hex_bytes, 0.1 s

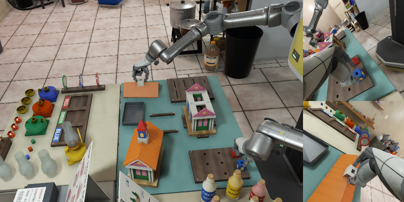R -111 925 1315, 0 100 0, -100 0 8, 20, tips 15 26 134, 17 79 135, 7 47 80, -11 43 71. L 337 931 716, 0 100 0, 7 0 -100, 22, tips 14 -24 134, 16 -77 135, 7 -47 80, -11 -44 71. Base. Camera 1008, -3 64 77, 100 5 0

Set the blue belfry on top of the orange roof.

800800800800800800D377FD8207F38007DF7FA800800800800800800800800800800800800C88800800800800800800800800800800800800800800800
